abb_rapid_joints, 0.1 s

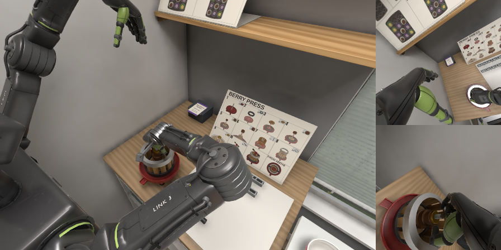R joints 115 28 -121 113 90 -27 -2, 442 4 1020, 26 -3 -97, 11 99 0, 29, tips 16 16 107, 16 78 108, 6 43 76, -10 42 64, -22 40 58. L joints 137 3 -86 29 96 -113 33, 500 93 1439, -22 -3 -97, -97 -9 23, 96, tips 15 12 123, 21 -106 124, 4 -106 125, -13 -107 122, -28 -104 102. Torso joints 459. Base. Camera 107 -417 1651, 58 43 -69, 58 -81 -2
T_ROB_R: MoveAbsJ [115.2,27.6,-120.8,112.6,89.6,-27.0,-2.0], vmax, fine, tool0;
T_ROB_R: g_MoveTo 29.3;
T_ROB_R: Set_thumb [16.2,16.2,106.9];
T_ROB_R: Set_index [15.9,77.8,107.8];
T_ROB_R: Set_middle [6.2,43.1,75.7];
T_ROB_R: Set_ring [-10.2,41.6,63.7];
T_ROB_R: Set_little [-22.0,40.3,57.9];
T_ROB_L: MoveAbsJ [136.9,3.2,-86.1,29.4,95.8,-112.9,32.9], vmax, fine, tool0;
T_ROB_L: g_MoveTo 96.0;
T_ROB_L: Set_thumb [15.1,12.0,123.1];
T_ROB_L: Set_index [21.1,-105.6,124.2];
T_ROB_L: Set_middle [4.0,-106.2,125.3];
T_ROB_L: Set_ring [-12.5,-106.9,121.5];
T_ROB_L: Set_little [-28.1,-104.4,102.2];
Set_torso [459.1];
Set_base [0.0,0.0,0.0];

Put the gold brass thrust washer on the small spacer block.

T_ROB_R: MoveAbsJ [117.0,28.6,-118.1,112.4,94.9,-30.0,-5.7], vmax, fine, tool0;
T_ROB_R: g_MoveTo 29.2;
T_ROB_R: Set_thumb [16.3,16.2,106.9];
T_ROB_R: Set_index [15.9,78.0,107.9];
T_ROB_R: Set_middle [6.2,43.7,75.6];
T_ROB_R: Set_ring [-10.2,41.6,64.8];
T_ROB_R: Set_little [-21.4,39.8,58.9];
T_ROB_L: MoveAbsJ [136.9,3.2,-86.1,29.5,95.9,-112.9,33.0], vmax, fine, tool0;
